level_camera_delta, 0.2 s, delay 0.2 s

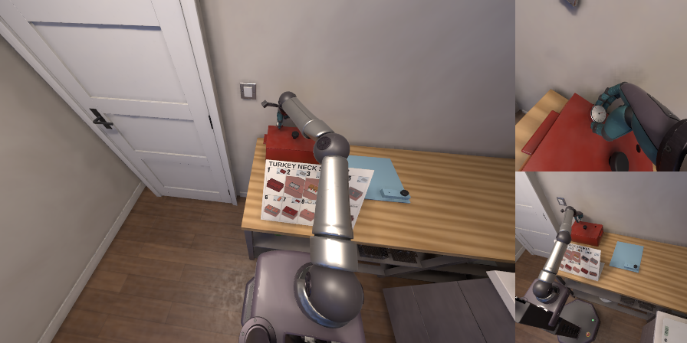R 127 617 806, 0 100 0, 11 0 99, 31, tips 16 24 124, 24 70 125, 6 70 125, -10 43 56, -22 42 51. Base. Camera 791, 0 80 60, 100 0 0

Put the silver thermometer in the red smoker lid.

R500517500500500500485t503529490i498483495m500487496r500500500l500500500 B500500500
